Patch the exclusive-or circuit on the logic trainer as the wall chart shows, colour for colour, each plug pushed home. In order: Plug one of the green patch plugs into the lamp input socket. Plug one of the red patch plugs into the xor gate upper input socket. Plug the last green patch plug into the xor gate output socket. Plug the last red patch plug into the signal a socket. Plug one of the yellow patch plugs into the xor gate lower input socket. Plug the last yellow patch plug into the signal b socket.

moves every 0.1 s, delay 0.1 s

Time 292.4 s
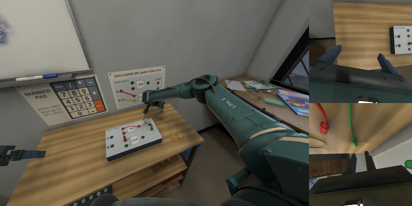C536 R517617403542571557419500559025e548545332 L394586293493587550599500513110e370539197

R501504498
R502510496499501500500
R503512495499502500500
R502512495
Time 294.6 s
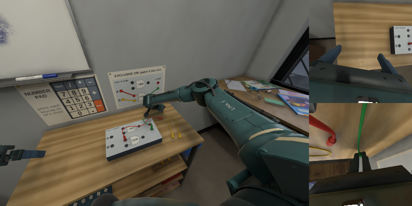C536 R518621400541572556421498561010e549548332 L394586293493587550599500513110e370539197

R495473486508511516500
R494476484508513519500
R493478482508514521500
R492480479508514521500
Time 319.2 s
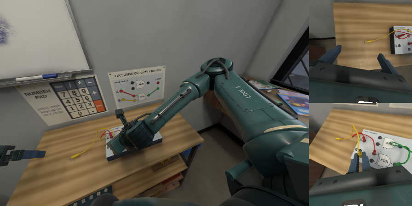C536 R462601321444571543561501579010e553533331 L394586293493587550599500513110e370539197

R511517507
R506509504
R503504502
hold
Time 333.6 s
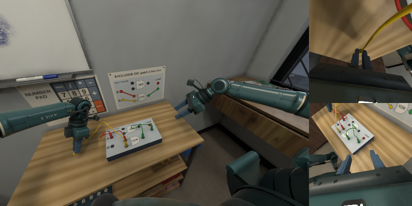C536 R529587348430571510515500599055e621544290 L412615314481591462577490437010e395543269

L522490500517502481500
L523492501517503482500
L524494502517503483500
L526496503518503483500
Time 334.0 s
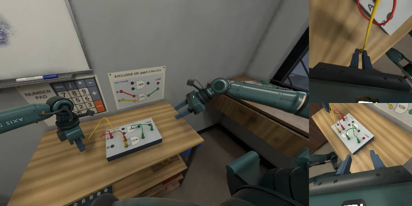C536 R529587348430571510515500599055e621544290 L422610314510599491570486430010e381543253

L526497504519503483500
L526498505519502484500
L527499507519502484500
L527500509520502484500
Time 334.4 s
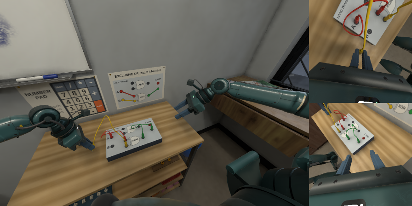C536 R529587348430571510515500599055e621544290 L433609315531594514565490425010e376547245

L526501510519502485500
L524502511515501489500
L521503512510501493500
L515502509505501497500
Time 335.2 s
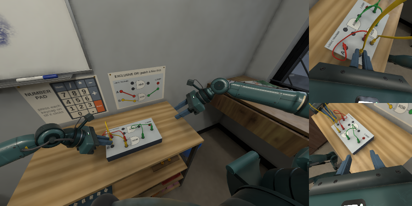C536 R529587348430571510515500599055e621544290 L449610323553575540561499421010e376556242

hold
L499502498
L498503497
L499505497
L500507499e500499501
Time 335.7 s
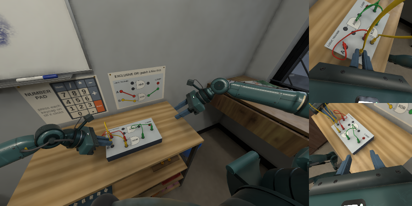C536 R529587348430571510515500599055e621544290 L448610322553575540561499421010e376557241

L500509500
L500511500
L500515500
L500518500
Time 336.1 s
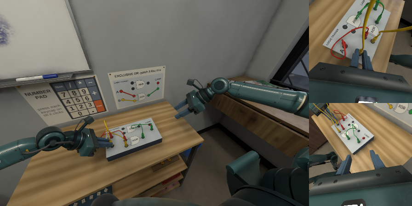C536 R529587348430571510515500599055e620544290 L448613322553574541561500421010e376557241

L500518499
L500514500
L499505499
L499498499
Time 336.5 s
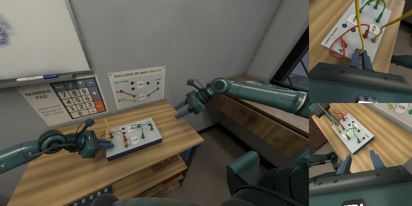C536 R529587348430571511515500599055e620544291 L448615322554573542561500421010e376558241

L499497499
hold
hold
hold
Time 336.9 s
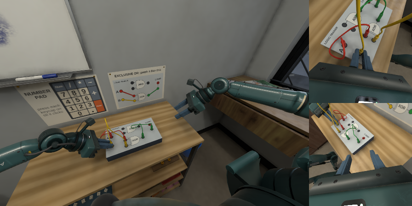C536 R529587348430571510515500599055e621544290 L448615322553575540561499421010e376558241

L500497500500500500511
hold
hold
L499500499
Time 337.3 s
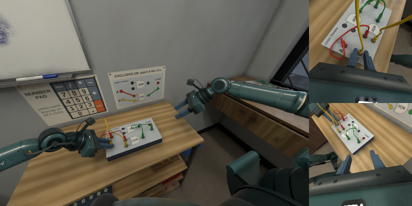C536 R529587348430571510515500599055e621544290 L448614322553575540561500421021e376557242

L499499499
L496496497
L492491494
L487483490
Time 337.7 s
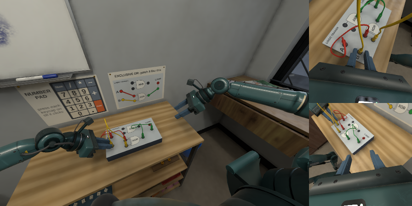C536 R529587348430571510515500599055e621544290 L447612320553575540561499421021e375556239

L482476487
L479471484
L478468483
L477467483
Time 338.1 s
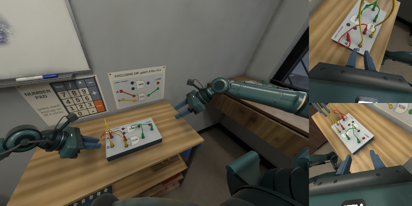C536 R529587348430571510515500599055e621544290 L438599314553575541561500421021e371551228

L477468483
L480471485
L484476487
L488483491
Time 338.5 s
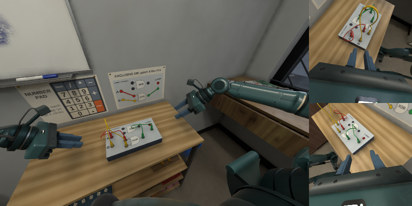C536 R529587348430571510515500599055e621544290 L430588308553575541561500421021e369547219

L492489494
L496494497
hold
hold
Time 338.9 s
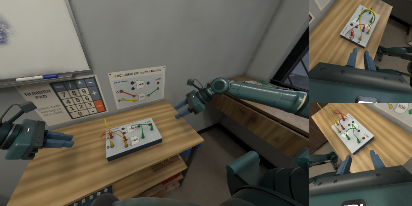C536 R529587348430571510515500599055e621544290 L426584305553575540561500421021e368546215

hold
hold
hold
hold
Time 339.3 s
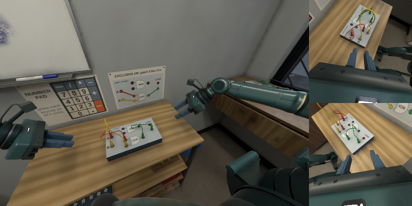C536 R529587348430571510515500599055e621544290 L427584305553575540561500421021e368546215

hold
hold
hold
hold
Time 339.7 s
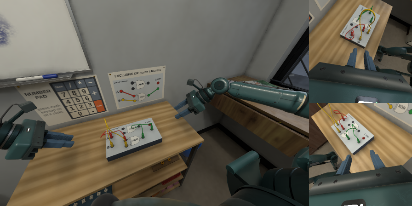C536 R529587348430571510515500599055e621544290 L427584305553575540561500421021e368546215

done
